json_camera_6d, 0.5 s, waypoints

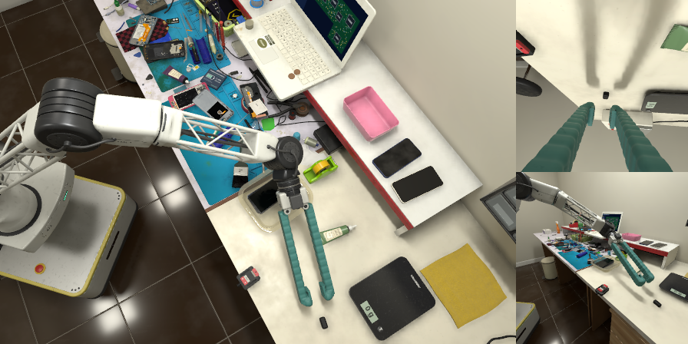R 165 345 1039, 25 96 10, 96 -26 12, 34. Camera 1179, 1 -36 -93
{"arm": {"position": [0.165, 0.345, 1.039], "rotation": [-0.137, -0.065, 0.988, 0.960, -0.256, 0.116], "gripper": 0.034}}

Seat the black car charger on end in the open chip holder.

{"arm": {"position": [0.174, 0.350, 1.045], "rotation": [-0.128, -0.051, 0.990, 0.960, -0.258, 0.111], "gripper": 0.034}}
